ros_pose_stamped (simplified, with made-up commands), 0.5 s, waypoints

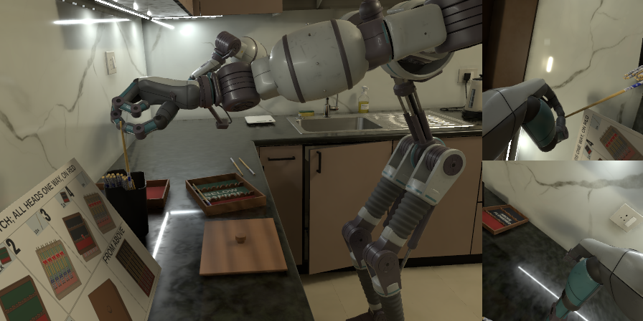R 676 -332 1066, 0 0 -100, 100 0 0, 119, tips 21 -14 152, 30 130 154, 6 130 155. L 916 562 1138, 73 47 -49, -68 49 -54, 0, tips 24 -49 133, 28 -67 135, 8 -55 81. Base. Camera 814 1361 1284, -16 -95 -28, -98 18 -4
right_pose: {position: {x: 0.6763, y: -0.3320, z: 1.0663}, orientation: {x: 0.707, y: 0.707, z: 0.000, w: 0.000}}
right_gripper: {position: 0.1190}
right_thumb: {thumb_x: 0.0213, thumb_y: -0.0136, thumb_z: 0.1519}
right_index: {index_x: 0.0300, index_y: 0.1296, index_z: 0.1536}
right_middle: {middle_x: 0.0057, middle_y: 0.1303, middle_z: 0.1545}
left_pose: {position: {x: 0.9157, y: 0.5620, z: 1.1377}, orientation: {x: -0.504, y: 0.702, z: -0.024, w: 0.503}}
left_gripper: {position: 0.0000}
left_thumb: {thumb_x: 0.0244, thumb_y: -0.0489, thumb_z: 0.1325}
left_index: {index_x: 0.0281, index_y: -0.0665, index_z: 0.1350}
left_middle: {middle_x: 0.0085, middle_y: -0.0551, middle_z: 0.0810}
base: {forward: 0.0000, left: 0.0000, turn_left: 0.000}

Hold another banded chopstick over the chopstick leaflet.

right_pose: {position: {x: 0.6763, y: -0.3316, z: 1.0665}, orientation: {x: 0.707, y: 0.707, z: 0.000, w: -0.001}}
right_index: {index_x: 0.0300, index_y: 0.1295, index_z: 0.1536}
right_middle: {middle_x: 0.0057, middle_y: 0.1302, middle_z: 0.1545}
left_pose: {position: {x: 0.9154, y: 0.5946, z: 1.1712}, orientation: {x: -0.505, y: 0.701, z: -0.022, w: 0.503}}
left_thumb: {thumb_x: 0.0249, thumb_y: -0.0518, thumb_z: 0.1312}
left_index: {index_x: 0.0285, index_y: -0.0636, index_z: 0.1335}
left_middle: {middle_x: 0.0084, middle_y: -0.0551, middle_z: 0.0809}
base: {forward: 0.0001, left: 0.0004, turn_left: 0.001}
